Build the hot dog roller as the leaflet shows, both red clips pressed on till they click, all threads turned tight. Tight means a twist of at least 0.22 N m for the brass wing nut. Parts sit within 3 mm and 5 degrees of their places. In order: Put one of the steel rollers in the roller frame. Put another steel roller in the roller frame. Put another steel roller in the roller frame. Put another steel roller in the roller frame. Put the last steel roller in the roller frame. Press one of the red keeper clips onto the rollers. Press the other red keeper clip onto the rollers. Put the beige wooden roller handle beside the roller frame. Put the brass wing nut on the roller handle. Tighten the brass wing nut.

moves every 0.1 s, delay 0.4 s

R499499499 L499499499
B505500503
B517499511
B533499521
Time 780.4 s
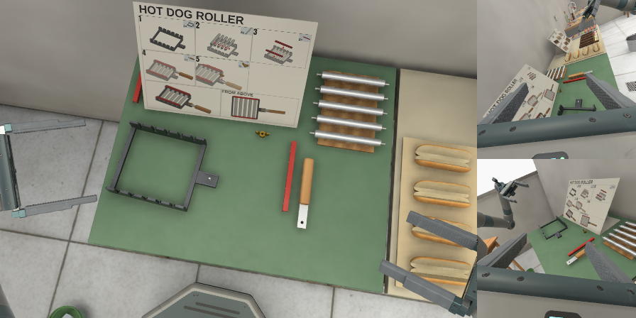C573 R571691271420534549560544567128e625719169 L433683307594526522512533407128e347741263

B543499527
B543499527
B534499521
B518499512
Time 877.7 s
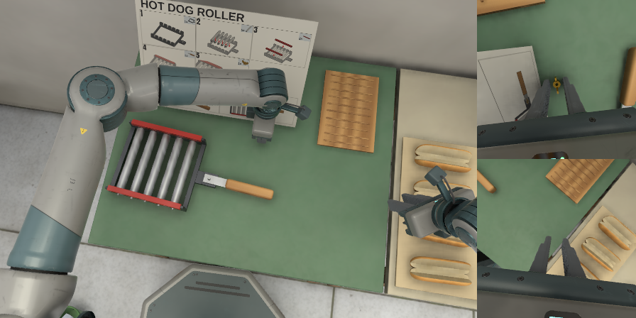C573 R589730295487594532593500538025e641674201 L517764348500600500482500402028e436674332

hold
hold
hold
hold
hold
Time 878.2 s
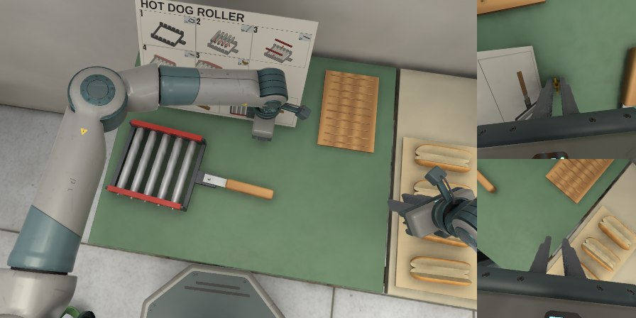C573 R589730295487594532593500538025e641674201 L517764349500600500482500402015e436674332

hold
L498498498
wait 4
L499493499
L497486498
L490473491500496500500
L479463481500491500500
L466462469500486500500
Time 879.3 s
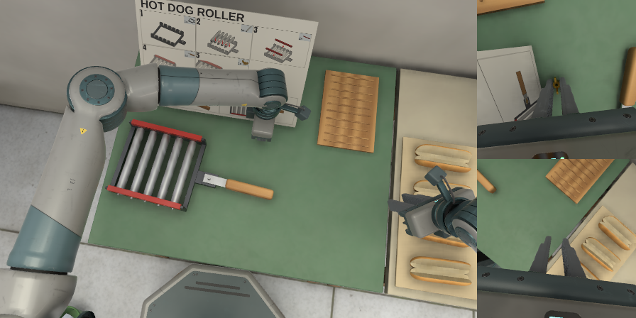C573 R589730295487594532593500538025e641674201 L517764348500600500481500402015e436674332

L456467459500483500500
L448478453499481500500
L445488449499481500500
L443498448499481500500
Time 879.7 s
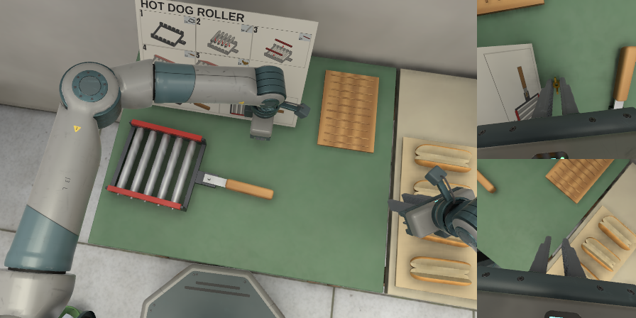C573 R589730295487594532593500538025e641674201 L515758347500600500485500401015e432670333

L445506449499481500500e454494497
L451515455499483500500
L460521463499486500500
L474518475499491501500
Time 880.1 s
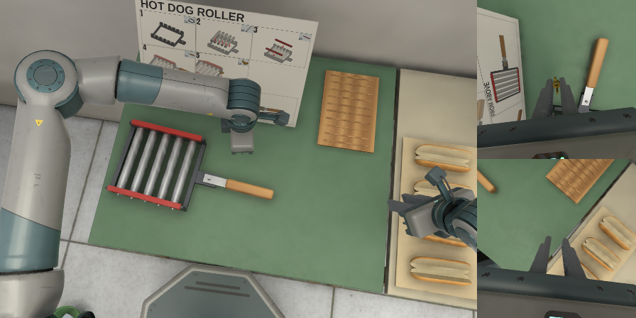C573 R589730295487594532593500538025e641674201 L500749334500600501503501400015e417662334

L485512486499495501500
hold
hold
hold
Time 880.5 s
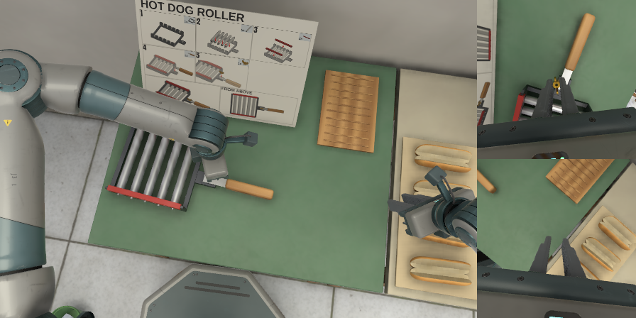C573 R589730295487594532593500538025e641674201 L485752320501600501522501402015e404661333

hold
hold
hold
L499501499
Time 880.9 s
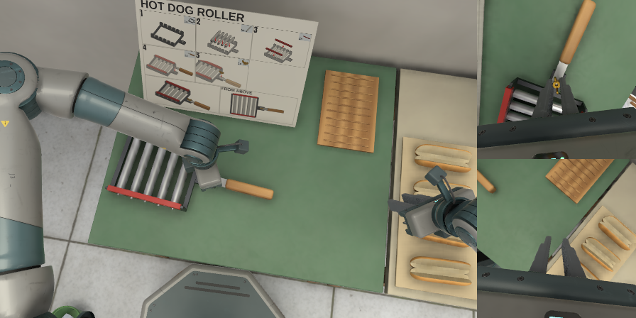C573 R589730295487594532593500538025e641674201 L481756317500600500526500403015e402663333

L499504499500499500500
L499506499
L499507499
L500506499
L500506499
L500505500
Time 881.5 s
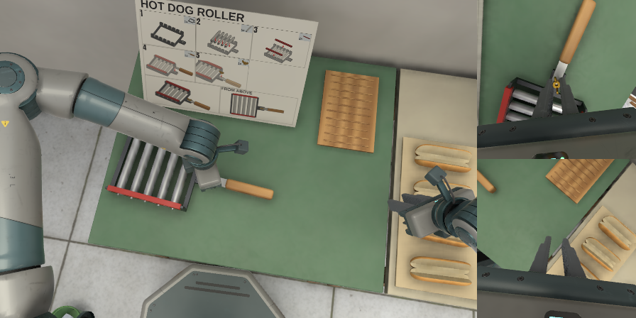C573 R589730295487594532593500538025e641674201 L481756317500600500526500403015e402663333

L499504500
L499503499
hold
hold
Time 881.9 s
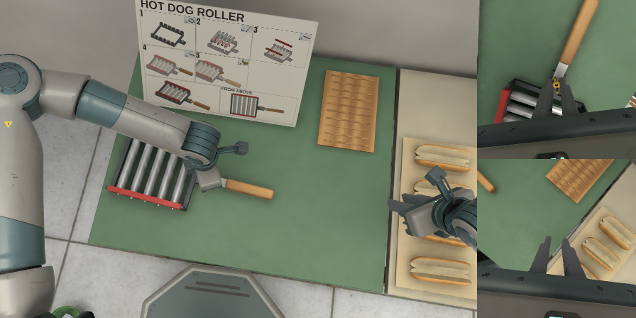C573 R589730295487594532593500538025e641674201 L481758317500600500527500404015e402665333

L499499499
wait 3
L499500499500514499500
L499501499500529499500
L499501499500547500500
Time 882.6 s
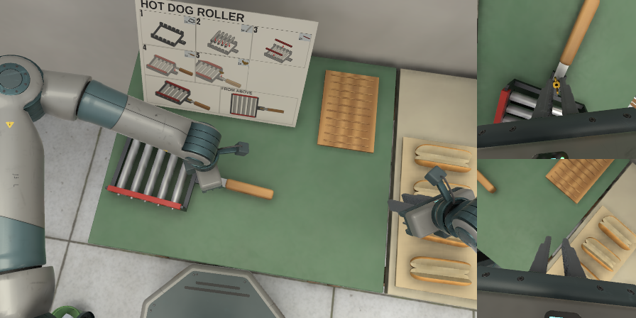C573 R589730295487594532593500538025e641674201 L481759317500600500527500404015e402665333

L499501499500558500500e503498500
L499501499500566500500
L499501499500570500500
L499501500500571500500e502497500
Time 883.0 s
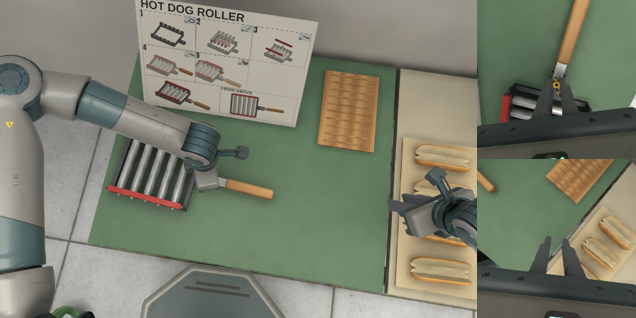C573 R589730295487594532593500538025e641674201 L481759317500600500511500401015e402666333

L499501500500572500500
L499501500500572500500
L499501500501572500500e503497500
L499501500501572500500
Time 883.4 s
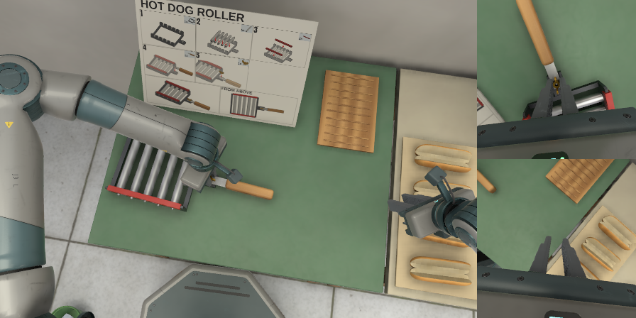C573 R589730295487594532593500538025e641674201 L481759317500600500446500416015e402665333

L499501500501565500510
L499501500500531500503
L499501500500491500521e503499500
L499499499500455500500
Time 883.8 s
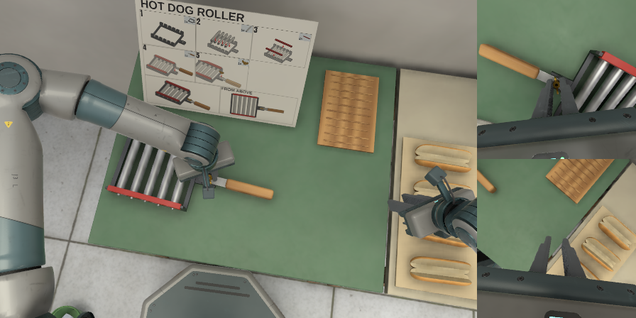C573 R589730295487594532593500538025e641674201 L481759317500600500403500477015e402664333

L499499499500435500500
L499499499500426500500
L499499499500423500500
L499499499500422500500e501503500
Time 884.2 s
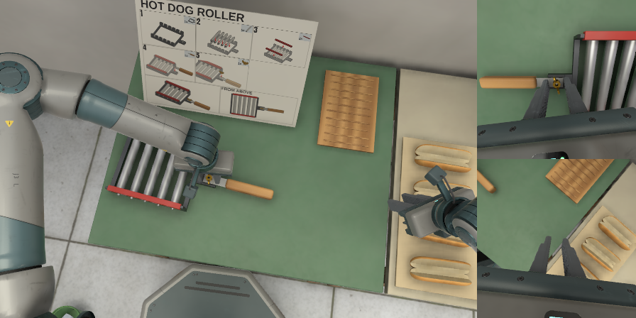C573 R589730295487594532593500538025e641674201 L481760317500600500400500507045e403663333

L499499499500422500500
L499499499500422500500
L499499499500422499500
L499500499501422499500
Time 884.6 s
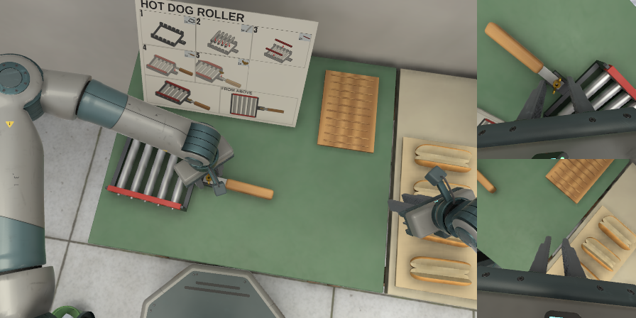C573 R589730295487594532593500538025e641674201 L481760317500600500424500435046e403664333

L499500500501422500500e499505501
L499500499500421500500
L499499499500423500500e499503501
Re500500501 L499500499500429500500
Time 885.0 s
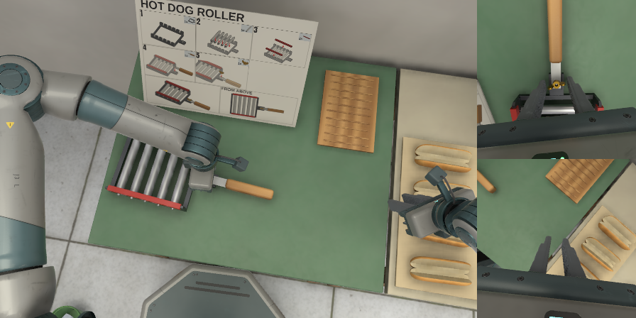C573 R589730295487594532593500538025e641674201 L481760317500600500497500400046e402665333

L499499500500442500463
L499499500500472500500
L499499499500505500500e502498500
L499498499501537500500e503495500
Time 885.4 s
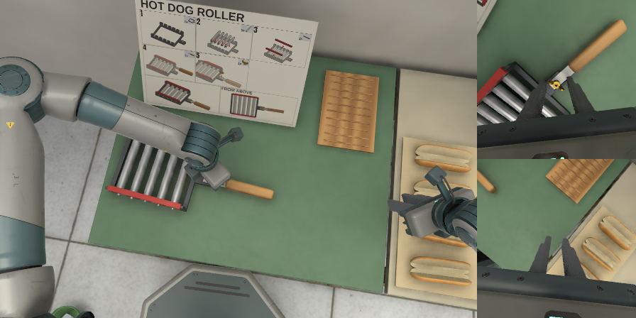C573 R589730295487594532593500538025e641673201 L481760317500600500572500430046e402667333

L499498499501559500500
L499498499500571500495
L499498499500576500500e501494500
L499499499500577500500
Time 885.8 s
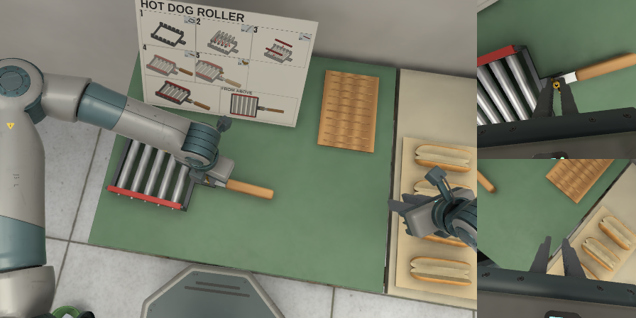C573 R589730295487594532593500538025e641674201 L481760317500600500588500453014e401668333

L499499499500577500500
L499499499500577500500e501495500
L499499499500577500500
L499498499500577500500
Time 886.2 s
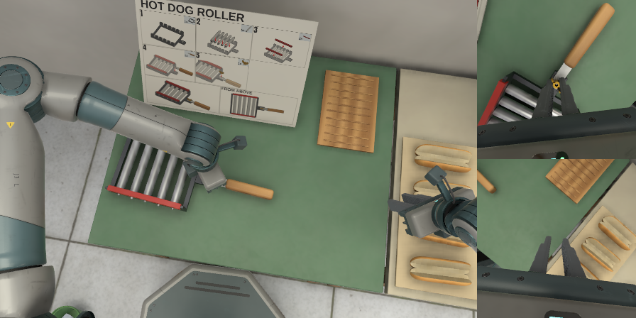C573 R589730295487594532593500538025e641674201 L481760317500600500535500406014e402667333

L499498499500578500500e502495500
L499498499500578500500
L499498499500578500500
L499498499500577500500
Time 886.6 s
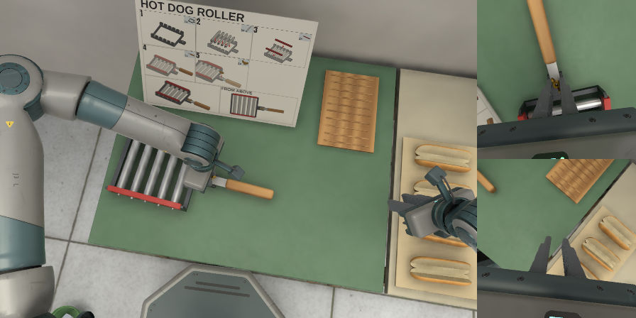C573 R589730295487594532593500538025e641673201 L481760317500600500455500411014e402665333

L499498499500574500500e505495499
L499498499501555500500
hold
hold
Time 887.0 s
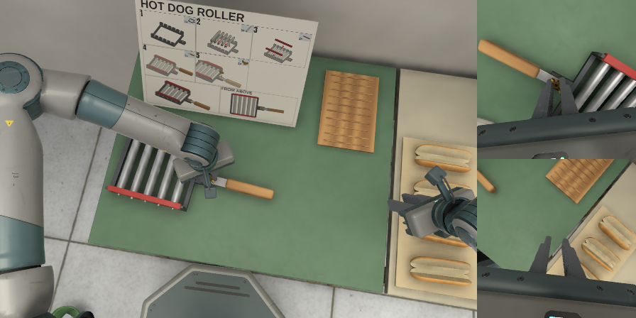C573 R589730295487594532593500538025e641673201 L481760317500600500404500473014e402664333

hold
hold
hold
hold
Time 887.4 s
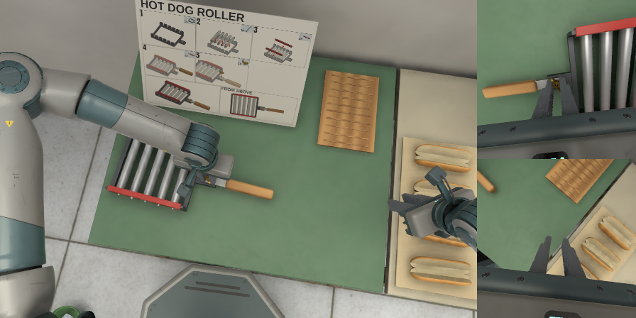C573 R589730295487594532593500538025e641674201 L481760317500600500404500529014e403663333

hold
hold
L500497499
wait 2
L500497499500481500510
L500497499500461500532
L499499499500441500500
L498500500500430500500e499504501
L498500500500425500500
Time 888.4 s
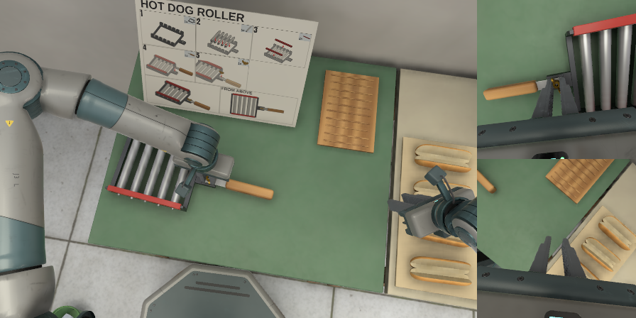C573 R589730295487594532593500538025e641674201 L481760317500600500405500530014e403663333

L499500499500423500500
L499500499500422499500e499504500
L499499499500422499500
L499499499500421499500
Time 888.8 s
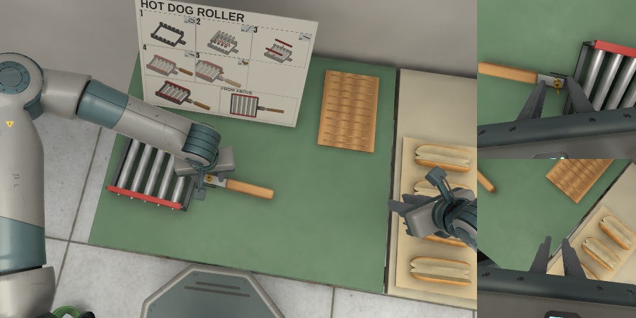C573 R589730295487594532593500538025e641674201 L482760317500600500402500482046e403664333

L499499499500421500500e500505500
L499499499500422500500
L499499499500422500500
L499499499500422499500e500504500
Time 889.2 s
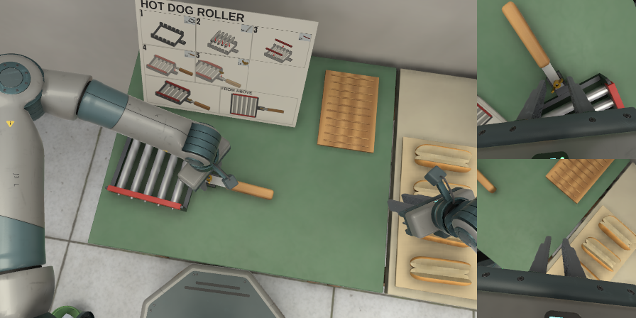C573 R589730295487594532593500538025e641674201 L482760317500600500447500415046e403665333

L499499499500423499500
L498500499500429500500
L499500499500441500463
L499500499500472500500
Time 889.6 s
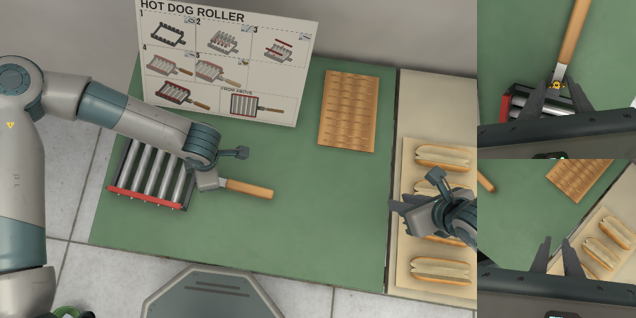C573 R589730295487594532593500538025e641675201 L482760317500600500528500404046e402666333

L499499500501505500500e503498500
L499499499500538500500
L499499499500559500500
L499499499500571500500e502495500
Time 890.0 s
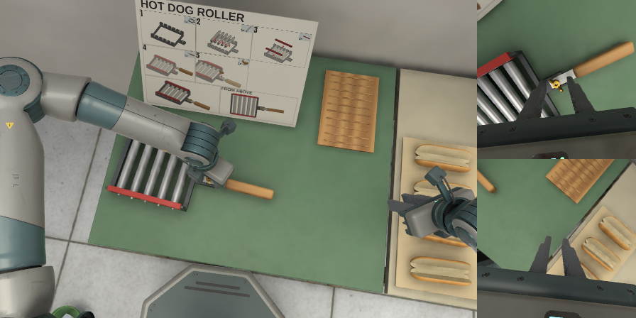C573 R589730295487594532593500538025e641674201 L481760317500600500587500451046e401668333

L499499499500575500495
L499499499500577500500
L499499499500577500500e502495500
L499499500500578500500
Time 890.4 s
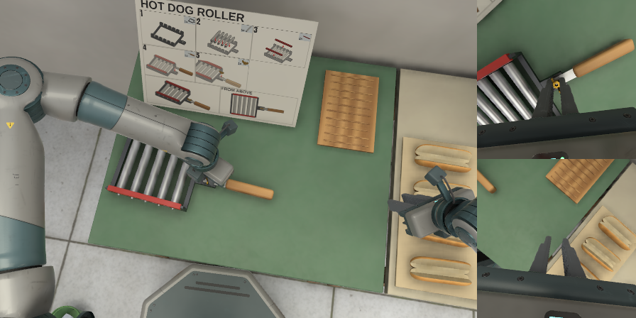C573 R589730295487594532593500538025e641674201 L481760317500600500576500435014e402667333

L499499500500578500500
L499499500500578500500e501495500
L499499500500577500500
L499499500500577500500
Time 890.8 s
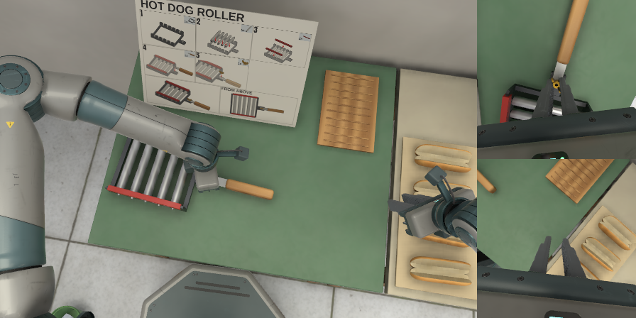C573 R589730295487594532593500538025e641673201 L481760317500600500505500400014e402666333

L499499500501577500500e502496500
L499499500501578500500
L499499500501571500510
L499499500500536500504
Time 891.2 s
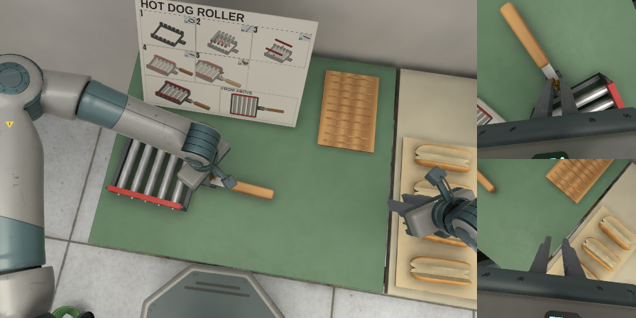C573 R589730295487594532593500538025e641674201 L481760317500600500430500429014e403664333

L499499500500493500523e502499500
L499499499500456500500
L500499499500435500500
L500499499500426500500e501503500
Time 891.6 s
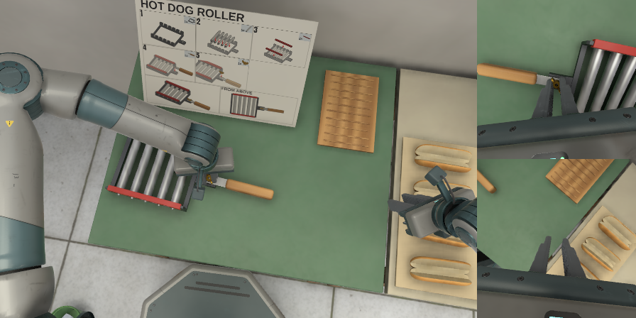C573 R589730295487594532593500538025e641673201 L481760317500600500400500503022e403663333

L499499499500423500500
L499499499500422500500
L499499499500422499500
L499499499500422499500e500505500
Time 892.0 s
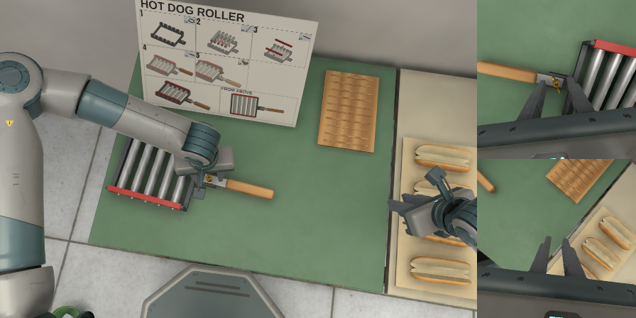C573 R589730295487594532593500538025e641673201 L481760317500600500402500481045e403663333

L499499499501421500500
L499499499500421500500
L499499499500421500500e501505500
L499500499500422499500
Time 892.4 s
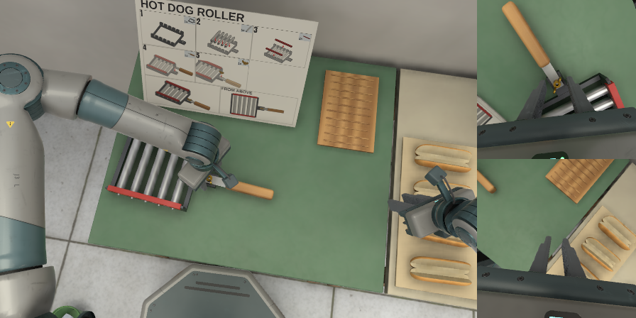C573 R589730295487594532593500538025e641674201 L482760317500600500447499415045e403665333

L499499499500423500500
L499499499500430500500
L499499499500439500500e499502501
Re500497501 L499500499500459500500
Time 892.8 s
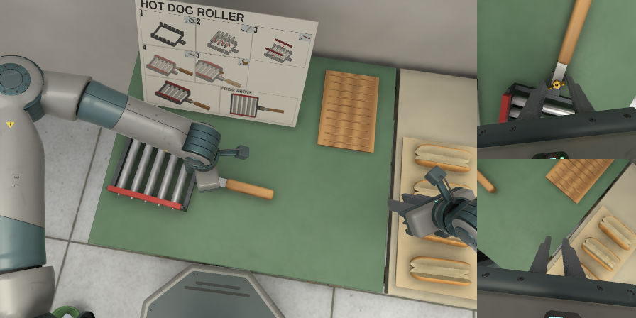C573 R589730295487594532593500538025e641674201 L482760317500600500528500404045e402666333

L499499499501477500500
hold
hold
L499499500
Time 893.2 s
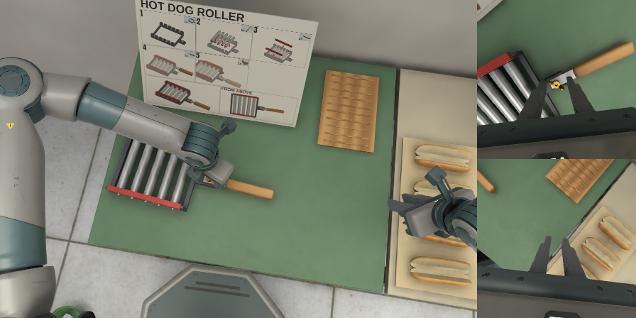C573 R589730295487594532593500538025e641674201 L482760317500600499587500451045e402668333

hold
hold
hold
hold
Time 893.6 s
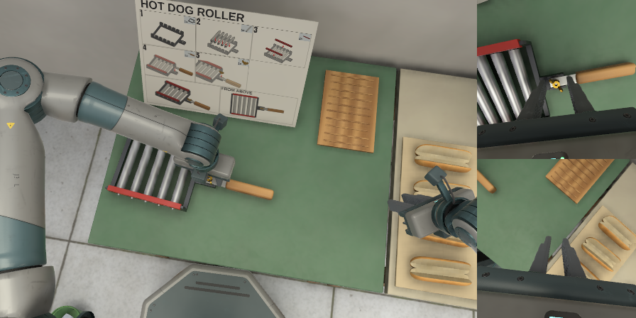C573 R589730295487594532593500538025e641674201 L482760317500600500595500469045e402668333

L498500500
hold
hold
L499500499
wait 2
L499499499500513500464
L499499499500528500500
L499499499500548500500e502496500
L499499499500562500500
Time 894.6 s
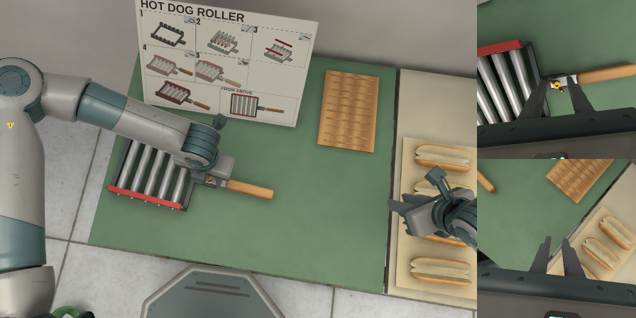C573 R589730295487594532593500538025e641674201 L481760317500600500595500469045e401668333

L499499499500571500500
L499499500500576500495e501495500
L499499500500577500500
L499499500500578500500
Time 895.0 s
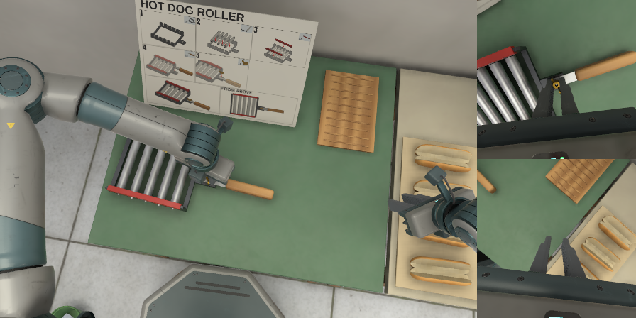C573 R589730295487594532593500538025e641674201 L481760317500600500586500449014e402668333

L499499500500577500500e502495500
L499499500500577500500
L498499500501577501500
L499499500501578500500
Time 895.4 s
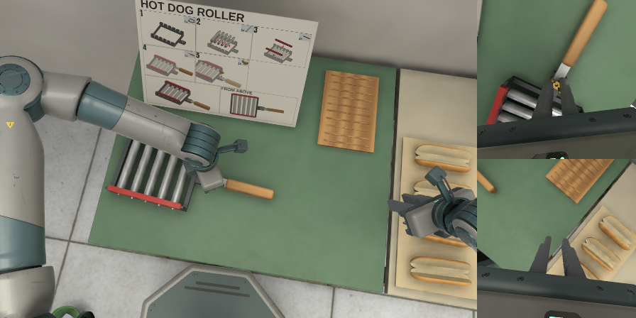C573 R589730295487594532593500538025e641674201 L481760317500600500525500403014e402666333

L499499500501578500500e502495500
L499499500501578500500
L499499500501577500500
L499499501501570500510
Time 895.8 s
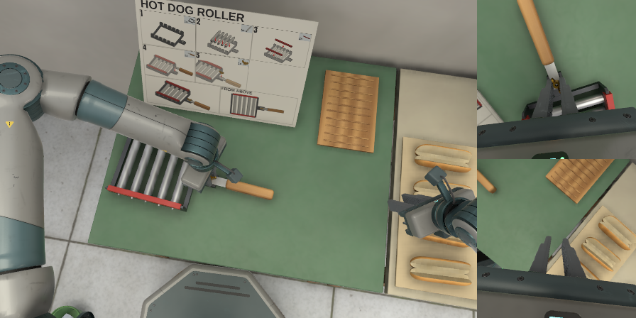C573 R589730295487594532593500538025e641673201 L481760317500600500446500416014e402665333

L499499501501535500504e502497500
L499499500500494500521
L499499499500456500500
L499499498500435500500e503503500
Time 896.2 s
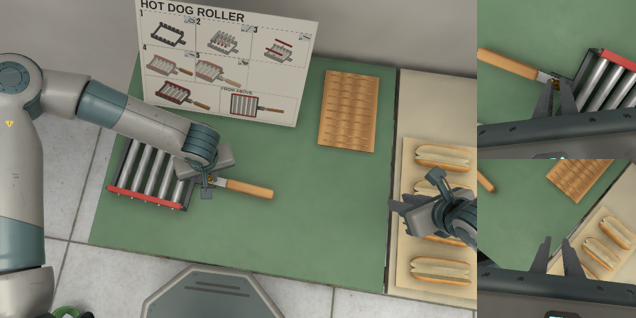C573 R589730295487594532593500538025e641673201 L481760317500600500401500483014e403664333

L499499499500426500500
L499499499500423500500
L499499499500422500500e501503500
L499500499500422500500
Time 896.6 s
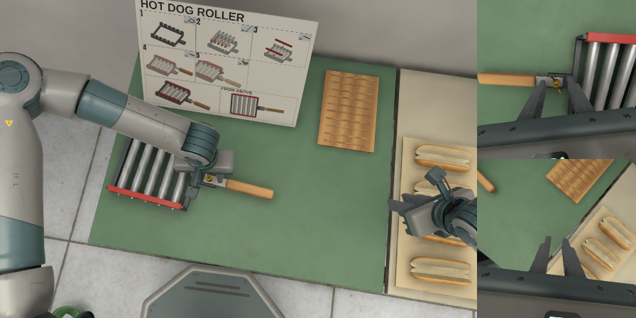C573 R589730295487594532593500538025e641673201 L481760317500600500400500499045e403663333

L499500499500422499500
L499499499500422499500
L499499499500421499500e500505500
L499499499500421500500
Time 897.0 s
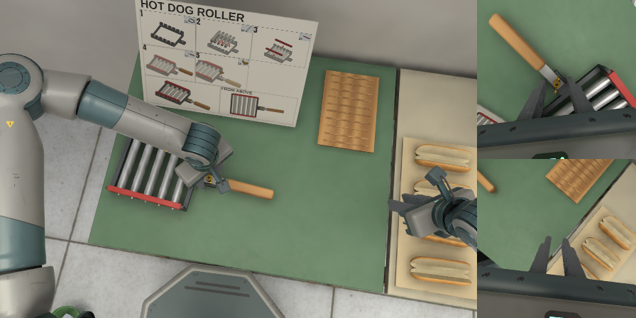C573 R589730295487594532593500538025e641674201 L481760317500600500431500428045e403664333

L499499499500421500500
L499500499500423500500
L499499499500430500500e500503500
L499499499500442500464
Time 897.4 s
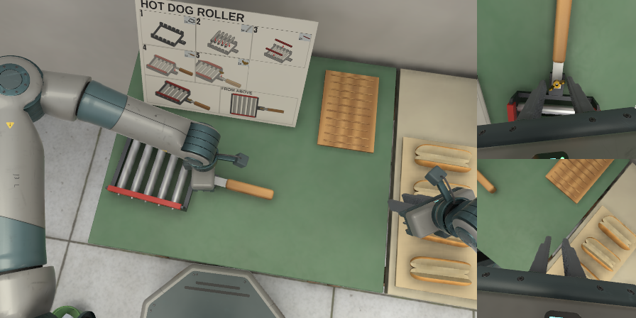C573 R589730295487594532593500538025e641674201 L481760317500600500507500400045e402666333

L499499500501472500500
L499499499501505500500
L499500499501538500500
L499500499500559500500
